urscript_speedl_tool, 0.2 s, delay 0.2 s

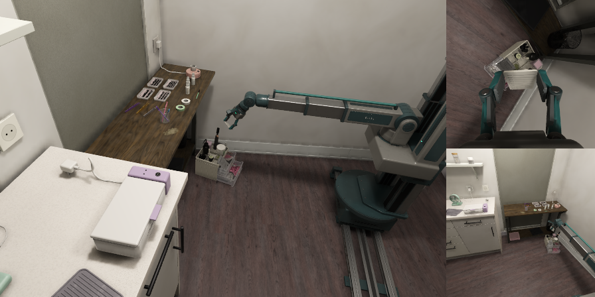R 119 1018 1480, -45 88 15, -55 -40 74, 51. Base. Camera 1598, 5 64 77, 100 -8 0

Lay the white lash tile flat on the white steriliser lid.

speedl(in_tool([0.129, 0.011, -0.177, 0.00, 0.04, -0.86]), a=5)
rq_move(128)
set_base([0.000, 0.000, 0.00])
